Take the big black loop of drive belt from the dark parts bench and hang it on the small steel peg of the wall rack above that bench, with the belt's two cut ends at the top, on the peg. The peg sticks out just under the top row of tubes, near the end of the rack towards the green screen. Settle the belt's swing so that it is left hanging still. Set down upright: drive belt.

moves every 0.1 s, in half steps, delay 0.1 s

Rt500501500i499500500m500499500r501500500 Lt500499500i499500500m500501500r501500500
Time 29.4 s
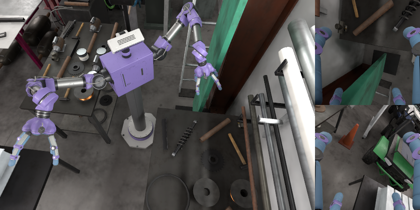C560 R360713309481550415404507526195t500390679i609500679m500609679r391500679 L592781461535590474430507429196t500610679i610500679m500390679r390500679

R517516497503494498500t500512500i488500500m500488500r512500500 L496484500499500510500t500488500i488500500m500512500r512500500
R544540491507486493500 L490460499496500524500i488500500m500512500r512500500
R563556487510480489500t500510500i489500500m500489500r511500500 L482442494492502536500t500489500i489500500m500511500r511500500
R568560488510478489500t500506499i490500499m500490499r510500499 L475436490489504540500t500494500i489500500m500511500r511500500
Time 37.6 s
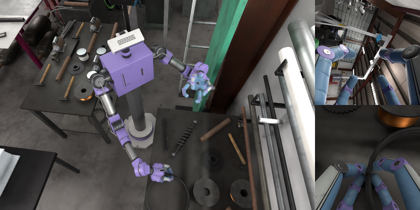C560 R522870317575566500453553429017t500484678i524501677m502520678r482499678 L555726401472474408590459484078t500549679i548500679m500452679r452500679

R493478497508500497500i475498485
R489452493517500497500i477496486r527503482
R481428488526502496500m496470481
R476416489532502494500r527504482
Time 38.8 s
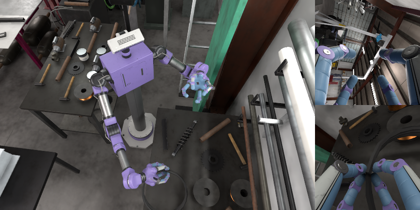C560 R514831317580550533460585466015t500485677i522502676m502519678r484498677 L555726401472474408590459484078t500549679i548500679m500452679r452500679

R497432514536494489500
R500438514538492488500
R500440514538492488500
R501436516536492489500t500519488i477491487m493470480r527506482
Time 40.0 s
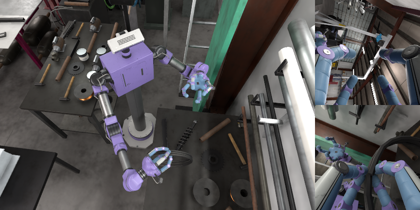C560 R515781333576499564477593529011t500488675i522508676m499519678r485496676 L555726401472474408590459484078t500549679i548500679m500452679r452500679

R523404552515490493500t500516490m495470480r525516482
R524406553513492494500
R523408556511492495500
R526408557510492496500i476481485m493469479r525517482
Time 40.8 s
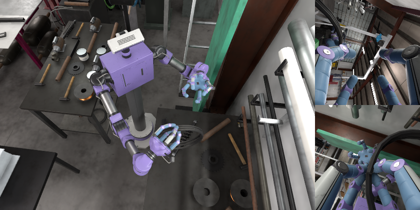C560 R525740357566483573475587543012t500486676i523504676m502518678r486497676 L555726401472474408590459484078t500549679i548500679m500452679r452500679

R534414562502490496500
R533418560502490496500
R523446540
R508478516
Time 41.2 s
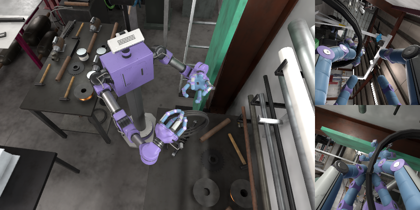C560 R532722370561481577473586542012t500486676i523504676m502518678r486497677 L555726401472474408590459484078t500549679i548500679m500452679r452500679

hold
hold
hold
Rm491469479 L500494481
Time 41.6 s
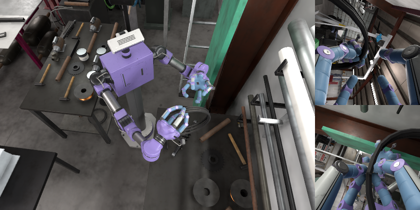C560 R533720372561481577472586543013t500486676i523504676m503519678r486498677 L555726401472474408590459484078t500549679i548500679m500452679r452500679

R500496500 L501490460t500494499i496500500m500504500r504500500
R499496498501500497500 L500490439503500501500
L502494435507498503500t500495500i490500500m500510500r510500500
L501494438508496505500t500496500i496500500m500504500r504500500
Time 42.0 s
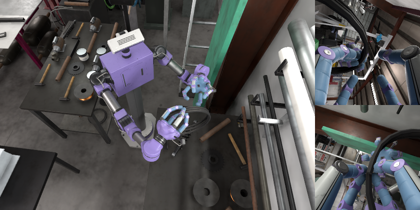C560 R533720371561481577472586543012t500487676i523504676m502518678r486497677 L555725395472474408590459484074t500546679i547500679m500453679r453500679

L503496444508496505500t500496500i495500500m500504500r504500500
L501498457507496503500t500495500i495500500m500505500r505500500
L502498468506498501500t500496500
Rm490469479 L500498481503498501500t500496500i495500500m500505500r505500500
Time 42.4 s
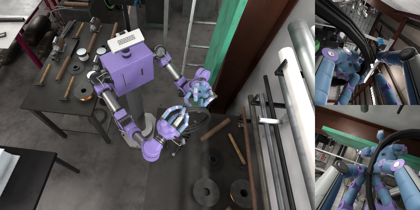C560 R533720371561481577473586543012t500486676i523504676m503518678r486498677 L556724381474479406591463483060t500540679i540500679m500460679r460500679

L502498487503498501500t500496500i495500500m500505500r505500500
L500500493t500496500i495500500m500505500r505500500
L500498496t500496500i495500500m500505500r505500500
L500500496t500496500i495500500m500505500r505500500
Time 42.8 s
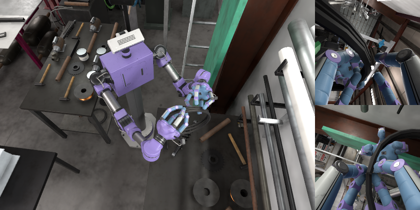C560 R533720372561481577473586543012t500486676i523504676m502518678r486497677 L556724378475480405592464483049t500535679i534500679m500466679r466500679

Lt500496500i495500500m500505500r505500500
Rm489469478 L499500498t500496500i495500500m500505500r505500500
L499498498t500501500i495500500m500505500r505500500
Li495500500m500505500r505500500
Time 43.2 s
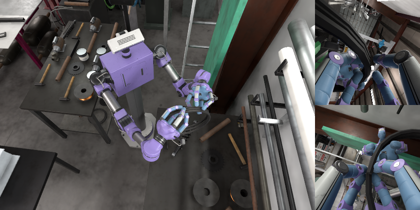C560 R533720371561481577473586543012t500487676i523504676m502518678r486497677 L556724377475480405592464483040t500531679i528500679m500471679r471500679

L501500497501500502500i495500500m500500499r500500499
Li494500499m500499499r499500499
Lt500495498i493500496m499508496r509500496
Lt500487494i482500489m500521490r522500490
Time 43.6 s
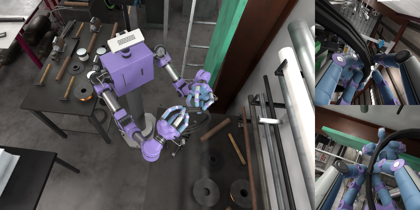C560 R533720371561481577473586543013t500486676i523504676m502518678r486497677 L556724377475481405592464483040t500532679i524500680m500472679r472500679

Lt500480490i473501482m500531483r532500482
Lt500479489i471501481m499531482r532499481
R500500500500498500500t500508495i487491493m496483490r514507491 Lt500481490i472501482m498529483
R499502498t500499500i499500500m500499500r501500500
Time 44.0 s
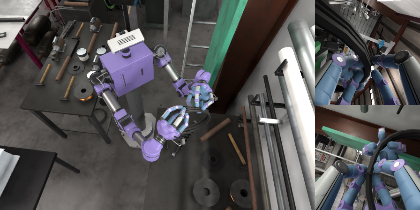C560 R533720372561481577473586543012t500486676i523504676m502518678r486497677 L556724377475481405592464483032t500529677i522499677m502477677r476501678

Rt500498500i502500500m500502500r498500500 Li472502482
R499500498t500496500i504500500m499504500r495501500 Lr529498482
R499500498t500487500i511498500m498510499r486502500 Lm496529483
Rt500477501i527495501m496524499r473502501
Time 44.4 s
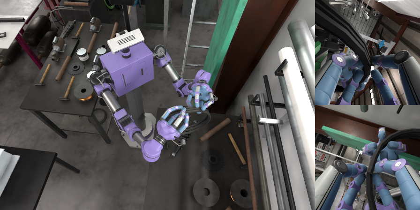C560 R533720371560481578472586543018t500484676i525505677m504522678r484497677 L556724377475481405592464483031t500528677i522499677m502477677r477501678

R499502498t500479502i532494501m495528499r475502502
R498504497t500483502i522496501m495527499
R498504482t500491501i503499501m496519499r492501501
R496504460i491500501m497511500 Li471503483m494529483r528498483
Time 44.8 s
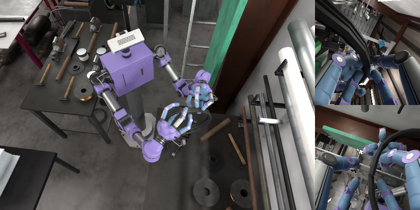C560 R533720371560480578473586543062t500462678i551500678m501544677r460499678 L556724377475481405592464483031t500528677i522499677m503477677r477500677

R495506442499502503500m498504501
R490506435m499499501
R481506439500504500500m500495502 Li470502481m490529482
R467510443500508500500m500492501 Li470501481m488529482r525501484
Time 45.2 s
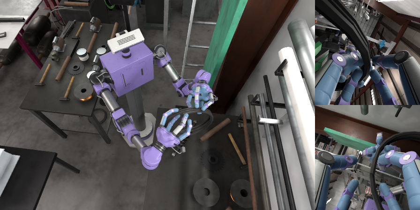C560 R533721362560481578473586543082t500456678i546500679m498557677r456500679 L556724377475481405592464483032t500528677i523500678m506477677r479499677

R453516447500510500500m501491501 L498492501498498501500
R441520450502512499500m502492500 L502490499t501482490m486529482r525501485
R431522458502512499500m502494500 L508482497498494504500
R425524462500512500500 L513474494496490505500
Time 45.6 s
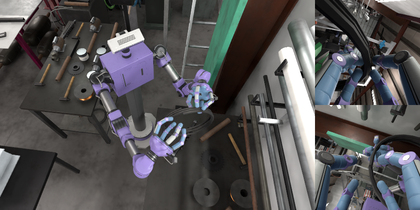C560 R523724349565480573476586545073t500456678i545500679m499548679r456500679 L556724377476482405591463484032t500528677i523501678m506477677r479500677

R422524469498512501500 L519462493496486505500
R423524475499512503500 L527454490496482505500t501481490i470500481m486529482
R440520483501510502500 L535444488494476506500t501481490m486529482
R468510494500504500500 L541436486493470507500t501482490m485529482
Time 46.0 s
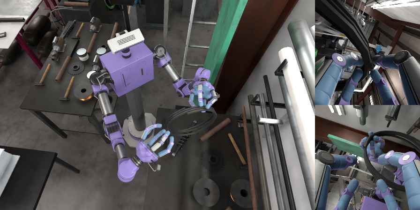C560 R508729342572481567480586546069t500456678i545500679m500545679r456500679 L561717375485480403593464493032t500528677i523500678m505477677r478500678

L547428485491466508500t501481490r526501484
L553422486490464511500t502481490
L554416485490462511500t502481490i470501482m485529482
R500500500 L553414486492462510500t502481490m484529482r526500483
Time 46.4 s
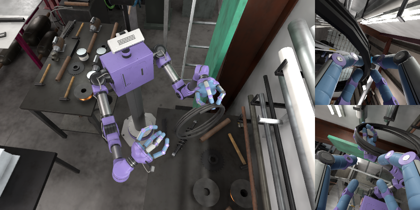C560 R504731341573481565481586547069t500456678i545500679m500545679r456500679 L570705372504476403594467512032t500528677i523500678m505477677r478501678

L554416488492462510500t502481489i471500482m484528482
L552418489492460510500t502481489
L552418489492460510500t502481489m483528482
L550418490492460510500t502481489
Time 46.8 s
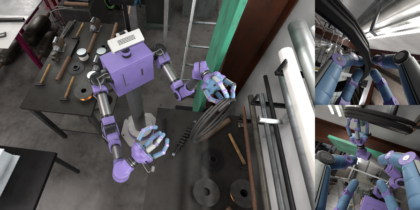C560 R504731341573481566481586547069t500456678i545500679m500545679r456500679 L584687369533473410588473540032t500529678i523501678m505477677r478501678

L549418491492460510500t502481489m482528482r526501483
L547418492492460510500t502481489
L536436494493468507500t502481489m481528482
L519466500t502481489
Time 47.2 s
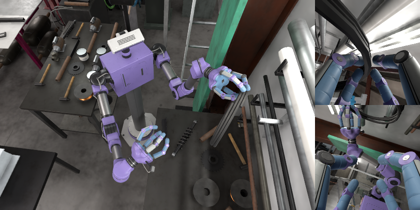C560 R504731341573481566481586547069t500456678i545500679m500545679r456500679 L596670367558473423574479563032t500529677i523501678m505477677r478501678

Lt502481489
L498496501t502481490m481528482
Lt503481490m480528482
L500494500494500501500t503480490i471500483
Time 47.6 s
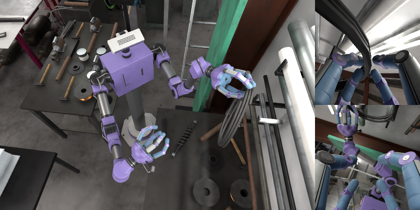C560 R504731341573481566481586547069t500456678i545500679m500545679r456500679 L598667367563473427570480569032t500529677i523501677m505478677r478501678

Lt503480490
L520500495492492503500t503480489
L552504482490482504500t503480489
L577510469490474504500t503480489
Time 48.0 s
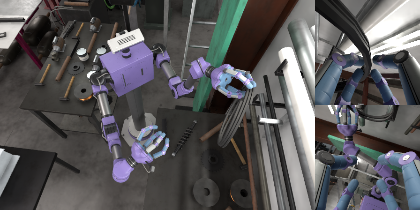C560 R504731341573481566481586547069t500456678i545500679m500545679r456500679 L600666367565472429569481570032t500529678i523501678m505478677r478502678

L586512468489470502500t503480489i472500483
L575514472488472500500t503480488
L563518477488476500500t503480489
L546526483491484501500t503480489
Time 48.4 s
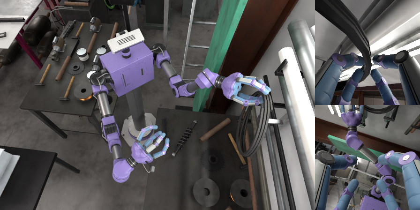C560 R504731341573481566481586547069t500456678i545500679m500545679r456500679 L617670361577470444554484583032t500529678i523501678m505478677r478501678

L528536492494492501500t503480489
L514546500494496501500t503480489
L508550502t503480489
L503538501t503480489
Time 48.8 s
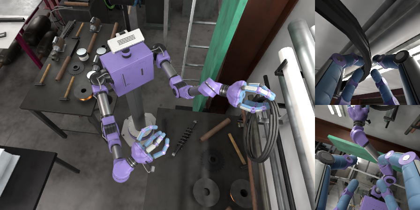C560 R504731341573481566481586547069t500456678i545500679m500545679r456500679 L624678359582470451547486587032t500529678i523501677m505478677r478501678

L503516501t503480489
Lt503480489
L499494503t503480489
Lt503480489
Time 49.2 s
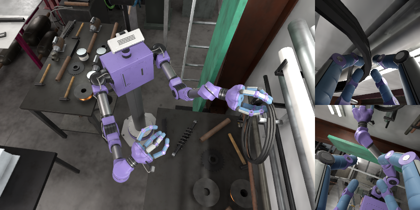C560 R504731341573481566481586547069t500456678i545500679m500545679r456500679 L624684358582470451547486587032t500529678i523501677m505478677r478501678

L498496501493500500500t503480489
L498502501t503480489i472500484
L500506500t503480489
L501506502494500501500t503480489m480527483
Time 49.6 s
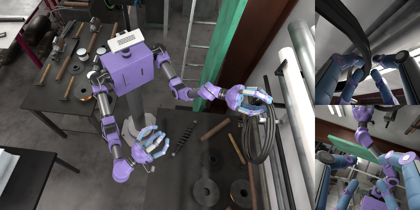C560 R504731341573481566481586547069t500456678i545500679m500545679r456500679 L624684358582469451547486587032t500529678i523501678m505478677r478502678

L499506503t503480489
L499508503t503480489
L500508500493500500500t503480489
L500508500t503480489r527500483
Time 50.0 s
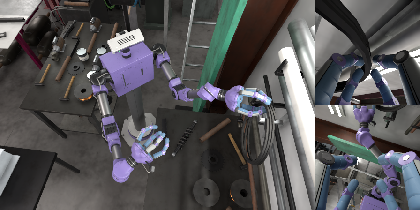C560 R504731341573481566481586547069t500456678i545500679m500545679r456500679 L624686359582469451547487587032t500529678i523501678m504478677r478502678

L501508502t503480489i473501484
L500494500t503480489
Lt503480489
Lt503480489i474502485r528498483
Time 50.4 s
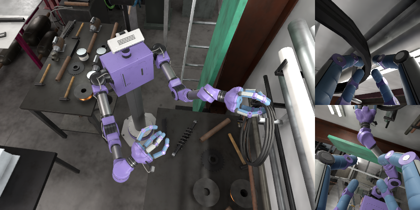C560 R504731341573481566481586547069t500456678i545500679m500545679r456500679 L624688358582468452547488587031t500529678i522500677m503478677r477503678

L499496503t503480489
Lt503480489
Lt503480489
L499498503500500500500t502486493i482501490m489519489r519499489
L498498504t500497499i496500498m497505498r505500498
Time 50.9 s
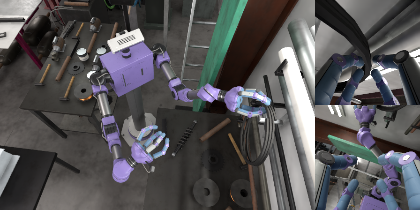C560 R504731341573481566481586547069t500456678i545500679m500545679r456500679 L624687358582469452547488587031t500529678i522500677m503478677r477502678

L498498504500500500500t500502500i501500500m500499500r499500500
L498500501t500504500i503500500m500496500r497500500
L500500500500500500500t500507500i508500500m499491500r491500500
L500500500503500501500t500518500i524500500m496476501r475498500
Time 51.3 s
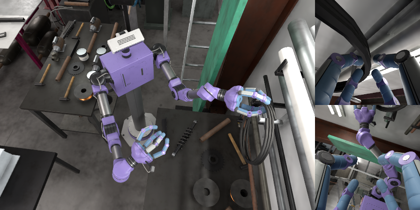C560 R504731341573481566481586547069t500456678i545500679m500545679r456500679 L624687359582469451547486587035t500531678i525500678m505476677r476502679

Lt500518501i527500500m495473501r479498501
L499502498503500501500t500509500i518500500m497482501
L499504498504500500500i505500501m499494501
L498502501504500500500t500498500m500501501
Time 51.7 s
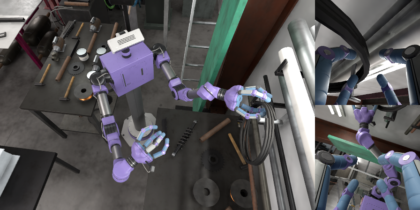C560 R504731341573481566481586547069t500456678i545500679m500545679r456500679 L624686359582470451547485587078t500549679i549500678m500452678r455501679

L500502500503500501500
L500500500503502501500
L492500503503502501500i499500500
L473502510503500501500
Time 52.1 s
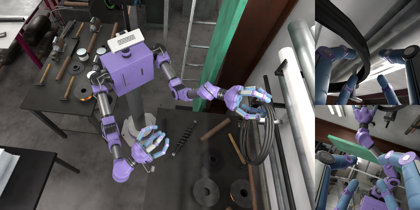C560 R504731341573481566481586547069t500456678i545500679m500545679r456500679 L624687359582471450547483587075t500547679i548500679m500452679r453501679

L452504513
L441504515
L444506520
L452508532
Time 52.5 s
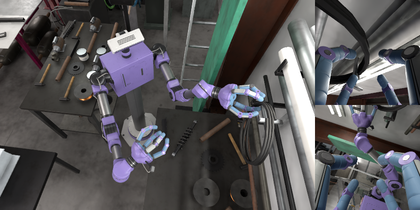C560 R504731341573481566481586547069t500456678i545500679m500545679r456500679 L615687361581472449548481586075t500547679i547500679m500453679r453501679

L458512545
L465514562
L469516571
L473518578
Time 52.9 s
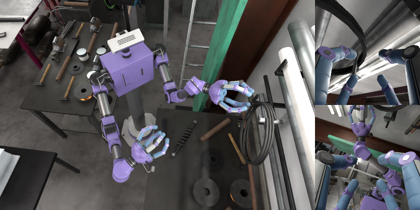C560 R504731341573481566481586547069t500456678i545500679m500545679r456500679 L606690371581472449548482586075t500547679i547500679m500453679r453500679

L478518570
L488510541
hold
L502500499
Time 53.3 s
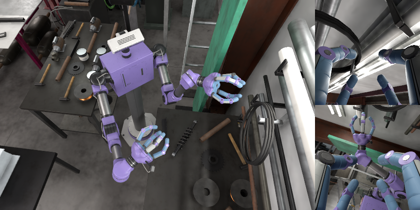C560 R504731341573481566481586547069t500456678i545500679m500545679r456500679 L601693384581472449548482586075t500547679i547500679m500453679r453501679

hold
hold
hold
hold
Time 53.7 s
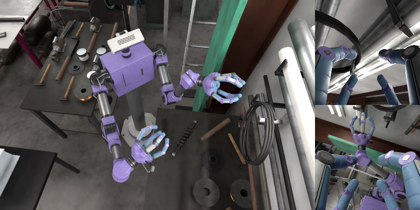C560 R504731341573481566481586547069t500456678i545500679m500545679r456500679 L601693384581472449548482586075t500547679i547500679m500453679r453500679

hold
hold
hold
hold
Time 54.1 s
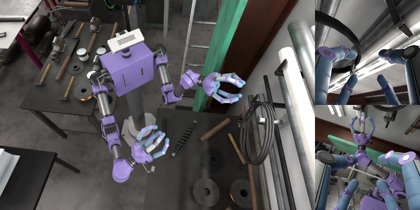C560 R504731341573481566481586547069t500456678i545500679m500545679r456500679 L601693384582472449548482586075t500547679i547500679m500453679r453500679

done
